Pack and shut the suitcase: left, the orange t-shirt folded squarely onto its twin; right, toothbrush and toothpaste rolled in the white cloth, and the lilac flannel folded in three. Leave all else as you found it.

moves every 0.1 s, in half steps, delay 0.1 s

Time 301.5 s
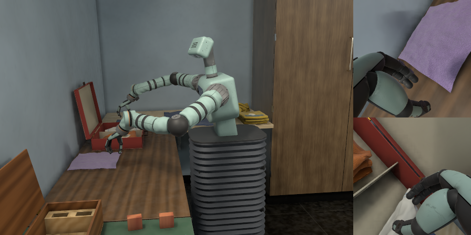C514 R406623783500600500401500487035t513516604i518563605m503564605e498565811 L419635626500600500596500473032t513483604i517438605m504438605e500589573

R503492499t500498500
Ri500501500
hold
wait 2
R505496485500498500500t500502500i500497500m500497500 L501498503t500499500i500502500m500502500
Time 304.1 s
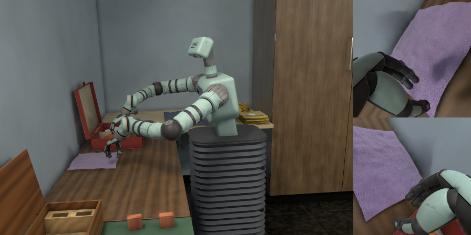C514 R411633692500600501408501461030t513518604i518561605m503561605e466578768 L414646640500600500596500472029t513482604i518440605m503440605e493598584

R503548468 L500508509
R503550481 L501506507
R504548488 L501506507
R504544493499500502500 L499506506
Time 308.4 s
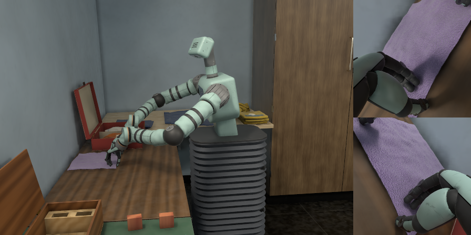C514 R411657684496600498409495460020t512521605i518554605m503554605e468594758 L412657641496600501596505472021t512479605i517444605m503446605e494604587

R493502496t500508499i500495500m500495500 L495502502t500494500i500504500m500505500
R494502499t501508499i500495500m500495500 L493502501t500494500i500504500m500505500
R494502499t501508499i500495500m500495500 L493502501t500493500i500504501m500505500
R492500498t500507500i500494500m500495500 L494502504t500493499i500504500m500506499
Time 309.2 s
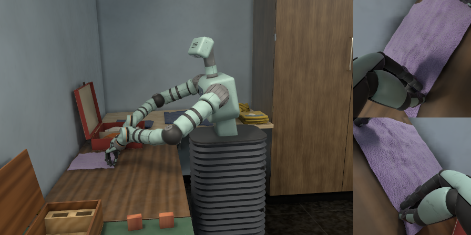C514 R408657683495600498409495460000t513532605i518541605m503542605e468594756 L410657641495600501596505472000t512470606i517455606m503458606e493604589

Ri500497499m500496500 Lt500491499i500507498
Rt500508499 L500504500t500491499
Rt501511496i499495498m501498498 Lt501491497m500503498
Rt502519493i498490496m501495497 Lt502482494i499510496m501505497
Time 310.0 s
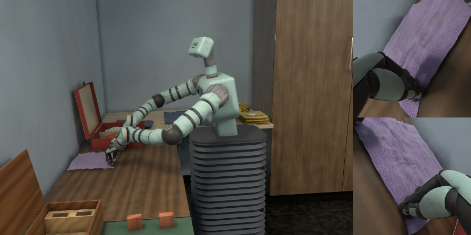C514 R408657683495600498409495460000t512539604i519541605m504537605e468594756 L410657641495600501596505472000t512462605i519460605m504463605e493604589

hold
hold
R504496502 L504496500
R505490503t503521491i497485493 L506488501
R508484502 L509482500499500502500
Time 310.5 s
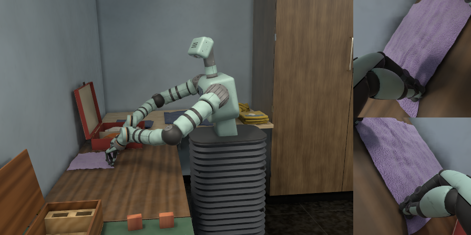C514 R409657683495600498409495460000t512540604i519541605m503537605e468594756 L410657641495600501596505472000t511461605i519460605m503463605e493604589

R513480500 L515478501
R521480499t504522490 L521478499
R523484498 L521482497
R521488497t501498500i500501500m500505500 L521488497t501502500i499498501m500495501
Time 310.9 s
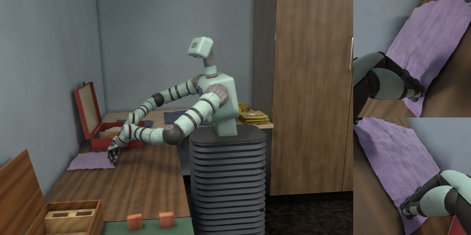C514 R412653683495600498409495460000t511539605i518541605m503537605e468593759 L414653641494600501596506472000t511461605i519460605m503463605e495603585

R517492497 L517494497
R512494499 L511496501
Rt500502499i500496499m500502501 Lm500498500
Rt500502499i500497499 L502496501t501498499i500503499
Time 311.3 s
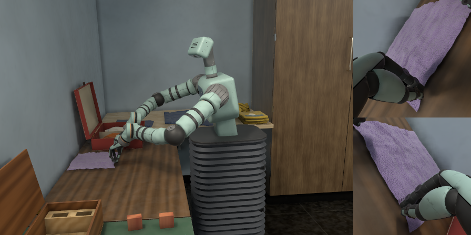C514 R414652682495600498409495460000t512537605i518544606m504540604e468593760 L416652641494600501596506472000t512463605i518457606m503460605e496603584

Rt500501499
Rt500499499i499498499
Rt500499500m499502501 Lt500498499
Rt500501499
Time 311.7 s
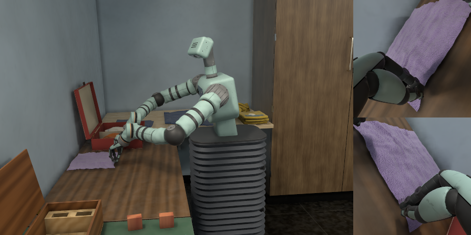C514 R414652682495600498409495460000t512536604i518542605m504540605e468593760 L416652641495600501596505472000t512463604i519457606m504460604e496603584

Rt500503499m499501501
Rt501503499
Rt501503499i501500500
Ri501501500m501500499 Lt500498499
Rt501502499
Li500502499
Rt501503499m500499500
Ri500501500 Lt500497498
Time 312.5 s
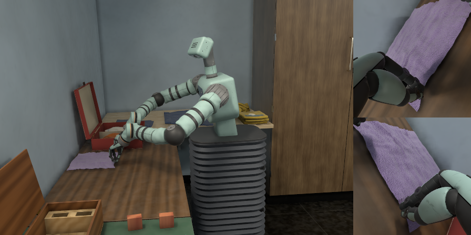C514 R414652682495600498409495460000t511535604i519540605m503542605e468593760 L416652641495600501596505472000t512463604i519457605m504460604e496603584

hold
hold
Lt500498499
Rt500503499
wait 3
Lm499499500
hold
Rt500502499i501502501 Lm499498501
hold
Lt500498499i500501500
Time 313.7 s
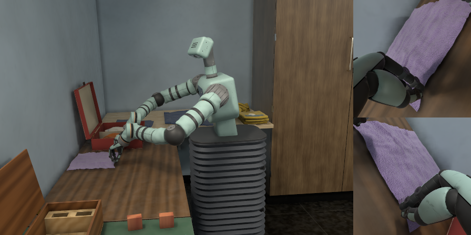C514 R414652682495600498409495460000t511535604i519542605m503541605e468593760 L416652641495600501596505472000t512463603i519457605m503459605e496603584

Rt500502499
R497494501t500496500i501504501m500505500 L499494502501500498500t500505500i500496501m499495501
R492492503t500485501i500514502m500512501 L493492501t499516501i500486501m500484502
R487492503501500498500t499478501i501519501m499520501 L488490501499500497500t500523501i501479501m500480501
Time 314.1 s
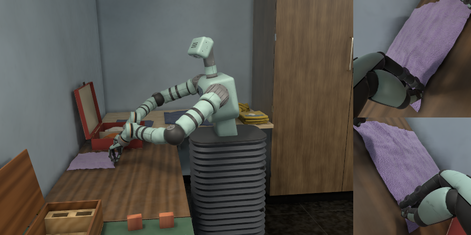C514 R413652682495600498409495460001t511532604i520545606m503545605e468592759 L415652641495600501596505472001t512467603i519453606m502454606e495602584

R483490503502498496500t500481501i500517500m500514500 L486490502498502495500t500520501i500481500m500485500
R480490504501498494500t500489500i499512499m501512500 L482492504498502495500t501512500i499489499m501490499
R479494503503498495500t501496499i498508498m501506499 L479494503498502495500
R479496503502498496500 L479496501t501501500
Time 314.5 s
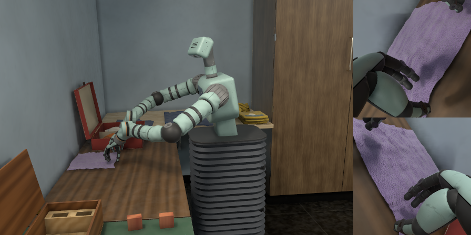C514 R409651683499600499409499459034t511514605i519562607m503561606e467591758 L411651641499600500596501471036t512486604i519436606m502438606e492601587

R479498503t501500500i499502499 L481498502499502497500
R480502504500498500500 L481502502
R483504503t501501501i500499500 L483504503t500499500i499501499
R488504501500498500500 L487504503500502500500
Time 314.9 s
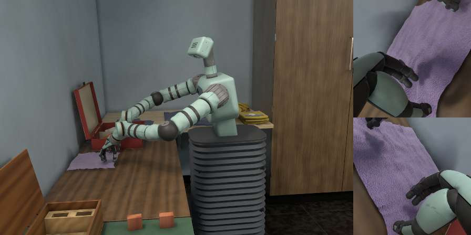C514 R404652683501600500410501457037t512514604i518565606m503563605e466590754 L407652641501600500595499469038t512486604i518435606m503436606e489600591

R493504501 L491504500
R497500501 L497500501500500500500
hold
R502496501500500500500 L502496501
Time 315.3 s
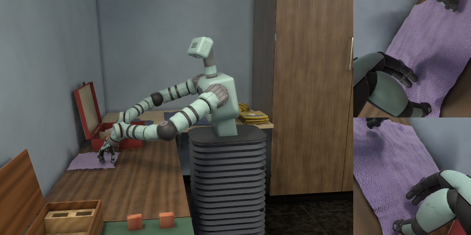C514 R402653683501600500410501457036t512515605i518564606m503563605e466591752 L405653641502600500595498469037t513486604i518436605m503436606e488600593

hold
hold
R504502502 L504502502
R504510502 L504508502
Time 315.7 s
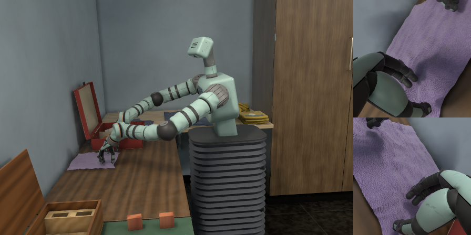C514 R402653683501600500410501457036t512515605i518564606m503563605e466591752 L405653641502600500595498469037t513486604i518436605m503436606e488600593

R504512502501500498500 L502512501
R504510502 L502510501
R504504502502500501500 L504504502
L504500502498500499500
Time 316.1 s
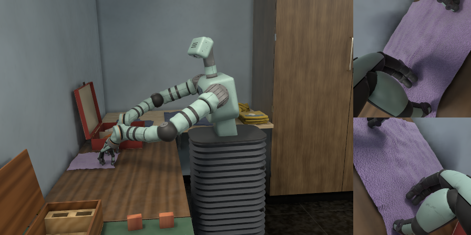C514 R402656683502600501410502457036t512515605i518564606m503563605e467592751 L405656641502600500595498469037t513486604i518436605m503436606e488601594

hold
hold
R504498502 L502498501
R504500502 L502500501
R502502501 L504504502
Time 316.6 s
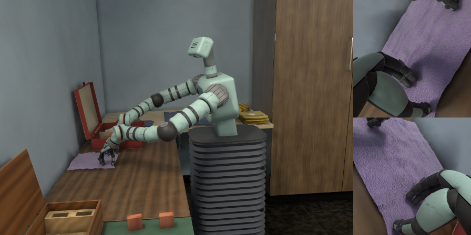C514 R403656683501600501410502457036t512515605i518564606m503563605e467592751 L405656641502600499595498469037t513486604i518436605m503436606e488601594

R502504501 L504504502
R504504502 L502504501
R504504502 L502504501
R504506502 L502504501m501500500
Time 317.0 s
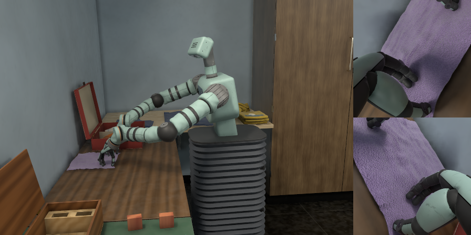C514 R403657683501600501410502457036t512515605i518564606m503564605e467593750 L405657641502600499595498469036t513486604i518437605m503436605e488602595

hold
Ri499500500 Li500500501
L503504499
Ri499499500 Lm500499501
R502506501t500506500i500495500m500496501 L502504501t500495500i500505500m500504500
R498504499m500495500 L499506502
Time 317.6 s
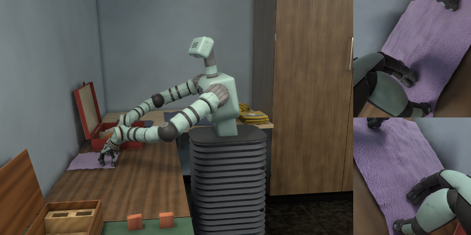C514 R403657683501600501410501457036t512515605i517564605m503564605e467593750 L405657641501600500595499469036t512485604i517437605m504436605e488602595

R496504498i500495500 L496506503i500506500m500505500
R498504499t500506500i500495500m500495500 L497504501t500496500i501505500m500505500
R497504501t500506500i500495500m500495500 L497504501i501505500m500504500
R497504501i500495500 L497504501t500497500i500505500m500505500
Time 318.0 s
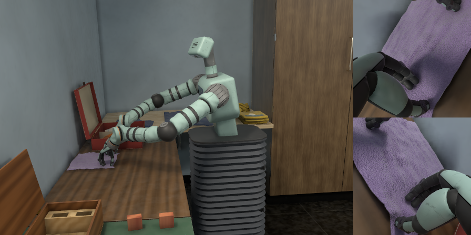C514 R402657683501600501410501457025t512521605i517559605m503558605e467593749 L404657642501600500595499469026t513480604i517442605m504442605e487602596

R498504499t500506499i500495500m500495500 L497504501t500496500i500505500m500505500
R496502498t500506499i500495500m500495500 L496504503i500505500
R496502498t500506499i500495500m500495500 L496504503t500496500i500505500m500505500
R496504498i500495500m500495500 L497504501t500495500i500505500m500505500
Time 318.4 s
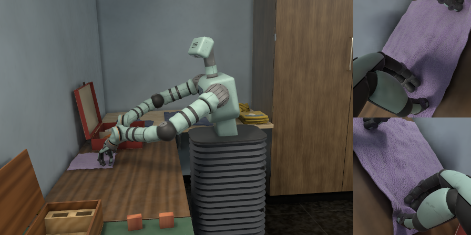C514 R401657682501600501410502457015t512526605i518554605m503553605e467593747 L402657642502600500595498469019t513478604i518447605m504447605e486602597

R498502499t500504500i500495500m500495500 L497504501i500505500m500505500
R498502499i500495500m500495500 L497504501t500494500i500505500m500505500
R496502498t500504500i500495500m500495500 L497506501t500494500i500505500m500505500
R496504498t500506500i500494500m500495500 L496506503i500505500m500505500
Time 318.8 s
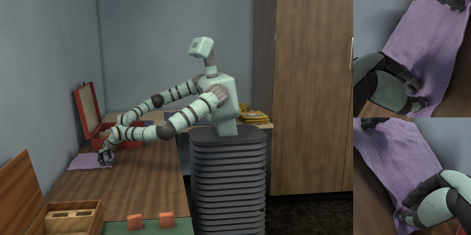C514 R399657681501600501410502457006t512529605i517548606m503547605e467593745 L401657642502600500595498469011t513476605i518453606m504452605e485601598

R498504499t500502500i500494500m500495500 L497504501t500498499i500506499m500506499
Ri500493499m500494500 Lt500498499i500506499m500506500
R499504502t501502499i500492498m500493499 Li500505499m500506500
Rt501511497m500497498 Lt500496499m500503500
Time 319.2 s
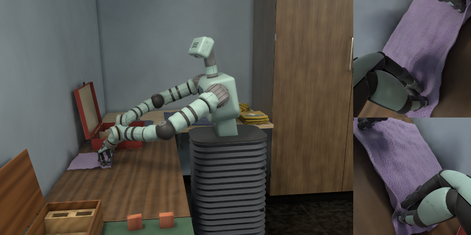C514 R399657681501600501410502457004t512527606i518543606m503543606e467593744 L401657643502600499595498469005t513476605i518459605m504458605e485601599

Rt502520494i499491496m501496497 Lt500488497i499504498m500501498
Rt503527490i498489495m501494496 L502504501t501480494i499508496m500503497
R501502503t503527490m501493496 Lt502476491i499510495m500505496
Ri498489495 Lt503480493
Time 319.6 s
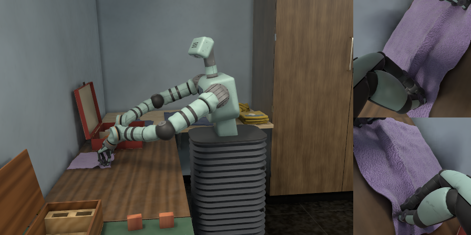C514 R399657681502600501410502457000t512529605i518538604m504542606e467593745 L401657643502600499595498469000t512471604i517464603m504461604e485601599

Rt503527490i497490495m500492496
Lt504483493m501504499
Ri498488494 Lt504483493
Rt503526489
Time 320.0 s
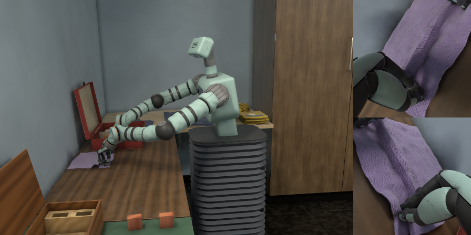C514 R399657681502600501410502457000t512530606i518539604m502541605e467593745 L401658643502600499595498469000t511467603i517462604m503462603e485602599

Rt503526489 Li499511494m500504498
R504500502 L502498501
R504494504498500499500 L505492498501502503500
R510488507 L508484497
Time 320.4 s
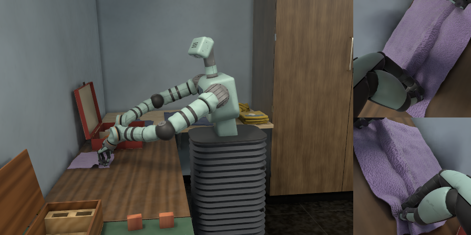C514 R399657681502600501410502457000t512531606i517541605m502541605e467593746 L401657643502600499595498469000t511466603i518463604m503463604e485602598

R518480505499500502500 L515476496i498511495
R524478501 L525474495
R532480498499500502500 L531478496501500503500t504483493i498512494m501505498
R536484496 L533484497t504483493i499509495m501502498
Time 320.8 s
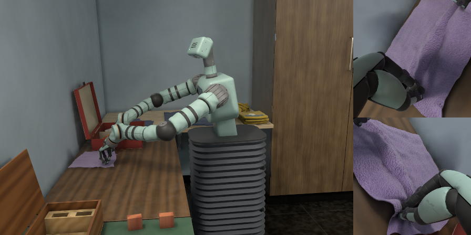C514 R401654682501600501410501457000t512532605i517541605m502540605e466592750 L403654642501600500595499468000t511465603i517462604m503463604e487601594

R530488495 L530490497i499509495
R522494496498500499500 L523494498
R513496500 L512498499500500500500t504485494
L504498500t502494497i500505498m500501499
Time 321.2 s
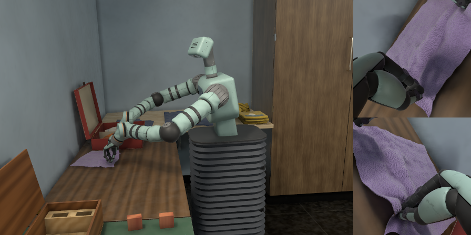C514 R408652680500600500410500457000t512532605i517541605m502540605e467592754 L409652641500600500595500468000t511464603i517461604m503461604e491601589

Lt501502500i501499500m500498500
R502498501 Lm500498501
Lt501502500i500499500m500498501
L499496502t500508501i501492502m500491502
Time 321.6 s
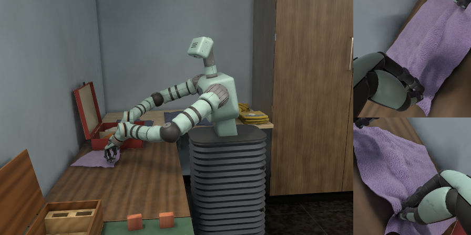C514 R408652680501600499410500457000t512532605i517541605m502540605e467592754 L410652641500600500595500468000t511466603i518459605m503459605e491601588

L498494504t500517502i502481503m499480502
L496492504499502502500t501521501i501476501m500477501
L495492506501504503500i499483499m500484499
L494492508i498488499m501490499
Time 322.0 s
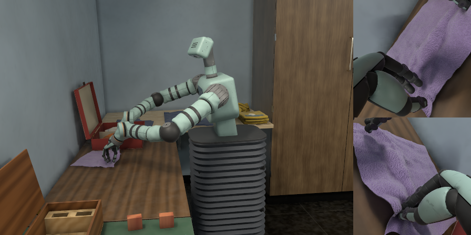C514 R408652680501600499410500457000t512532605i517541605m502540605e467592754 L409651641499600500594501467030t512483605i520440607m503440606e490601589

L492494507500502500500i499494499
L492496507500504500500i499497499
L492498507501504503500
L492500507
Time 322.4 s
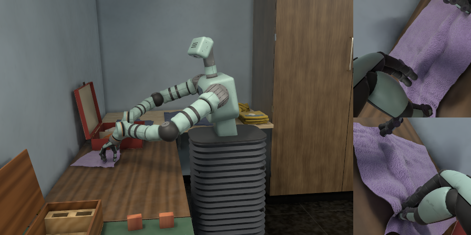C514 R408652680501600499410500457000t512532605i517541605m502540605e467592754 L406651643499600501594502465043t512489604i518433605m503433606e489600591

L493502505500502500500
L493504505500504500500
L496504504
L498502504
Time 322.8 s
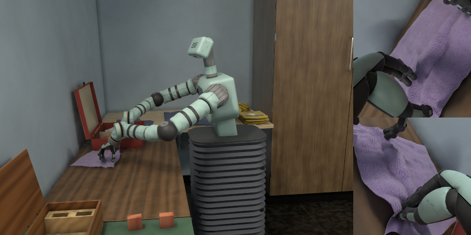C514 R408652680501600499410500457000t512532605i517541605m502540605e467592754 L404652644498600501593502463044t512489604i518432605m503433606e488601593

L498500504
L499498502
hold
hold
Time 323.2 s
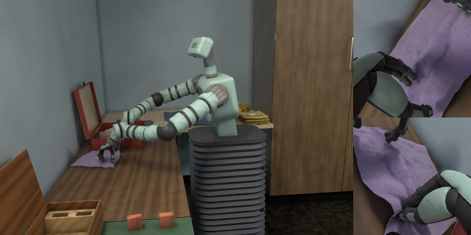C514 R408652680501600499410500457000t512532605i517541605m502540605e467592754 L403653644498600501593502463044t512489604i518432605m503433606e487601594

L504502502499502502500
L504510502
L504512502
L504510502
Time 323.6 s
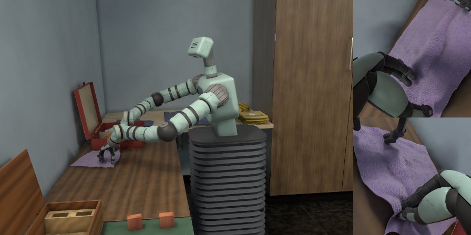C514 R408652680501600499410500457000t512532605i517541605m502540605e467592754 L404655644497600501592503462044t512489604i518432605m503433606e488602594

L502504501
hold
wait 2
L504498502
L502502501
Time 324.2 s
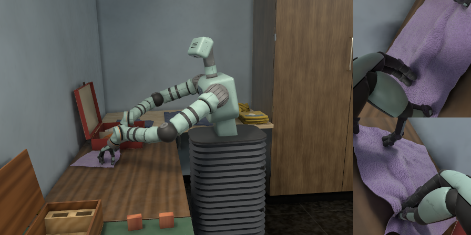C514 R408652680501600499410500457000t512532605i517541605m502540605e467592754 L404656644497600501592503462044t512489604i518432605m503433606e488603595

L502502501
L502502501
L504504502
L504504502
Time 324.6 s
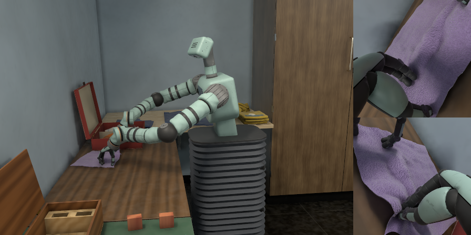C514 R408652680501600499410500457000t512532605i517541605m502540605e467592754 L403657644497600501592503462044t512489604i518432605m503433606e488603595

L502506501t501499501
hold
hold
L503506499
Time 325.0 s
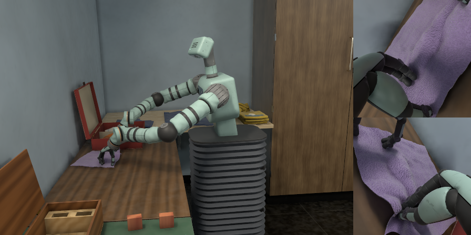C514 R408652680501600499410500457000t512532605i517541605m502540605e467592754 L403657644498600500592502462043t512489605i518432605m503433606e487603596

Lt502499500
Lt501495500i500505500m500506500
L502506501
hold
L502504501501502503500i500504500m500506500
Li500504500m500506500
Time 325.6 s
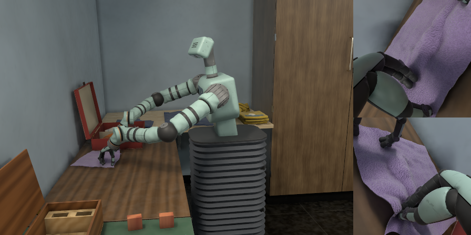C514 R408652680501600499410500457000t512532605i517541605m502540605e467592754 L404657644498600500592502462038t512488605i518437605m503439606e487603596

Lt501495500m500506500
L502506501i500504501m500506500
Lt500499500i500504501m500506500
Li500505500m500506500
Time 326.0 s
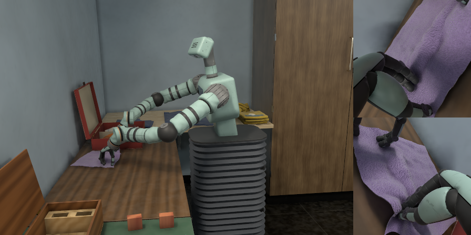C514 R408652680501600499410500457000t512532605i517541605m502540605e467592754 L403657644497600501592503461032t512488605i518441605m503445606e487603596

L502504501i500507500m500506500
Li500507500m500506500
Lt501499500i500506500m500506500
L503506499i500507499m500506499
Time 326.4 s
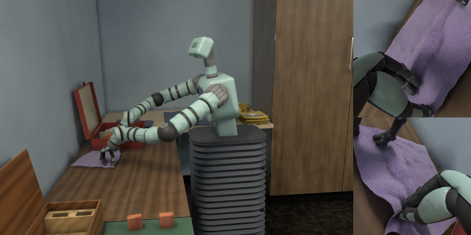C514 R408652680501600499410500457000t512532605i517541605m502540605e467592754 L403657644497600501592503461026t512489605i518448606m503452606e487603596

Li500507499m500506499
Li500506500m500506500
Li500505500m500505500
Li500505499
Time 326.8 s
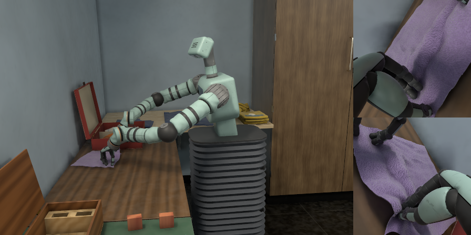C514 R408652680501600499410500457000t512532605i517541605m502540605e467592754 L403657644497600501592503461019t512488604i518455606m503459605e487603596

Lt501495500i500503499m500501500
Lt501483498i499508497m500504498
Lt502472494i498513494m501507496
Lt503466489i498518490m501509494
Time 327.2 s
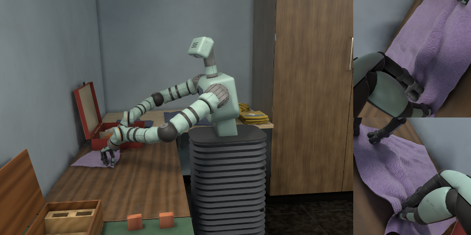C514 R408652680501600499410500457000t512532605i517541605m502540605e467592754 L403657644497600501592503461007t512483604i517462604m503464605e488603596

Lt503473490i498515491
Lt503474490
L502504501
L502506501
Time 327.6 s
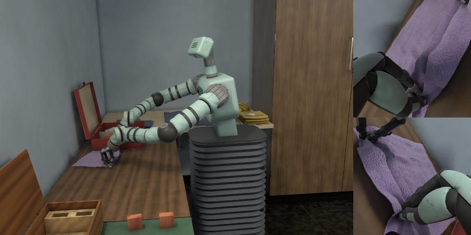C514 R408652680501600499410500457000t512532605i517541605m502540605e467592754 L403657644497600501592503461000t513474603i517465603m504465604e488603596

Lt503474489
hold
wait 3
L499506502
hold
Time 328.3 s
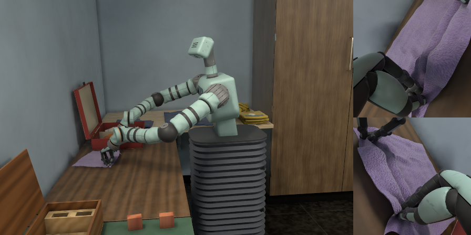C514 R408652680501600499410500457000t512532605i517541605m502540605e467592754 L403657644497600501592503461000t513474603i517464603m504464604e487603596

hold
hold
L499506502
hold
hold
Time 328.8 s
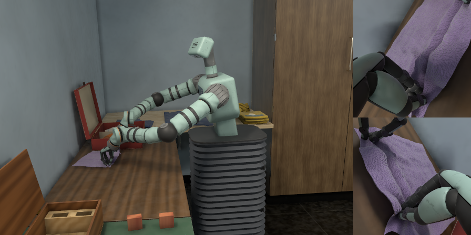C514 R408652680501600499410500457000t512532605i517541605m502540605e467592754 L403657645497600501592503461000t513474603i517464603m504464604e487603596

L501506503
hold
hold
L500506500
L499506502
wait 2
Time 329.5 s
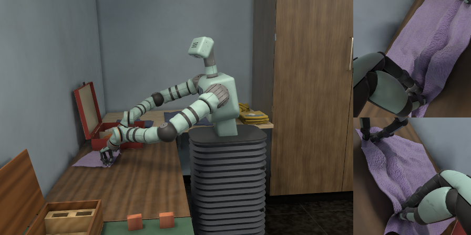C514 R408652680501600499410500457000t512532605i517541605m502540605e467592754 L402657645497600501592503461000t513474603i517464603m504464604e487603597

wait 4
R502500501 L505498498501498498500
R503500499501500503500 L507490495501496498500
R505500498 L512486490500494500500i497516490
R510498498 L519484489500496500500
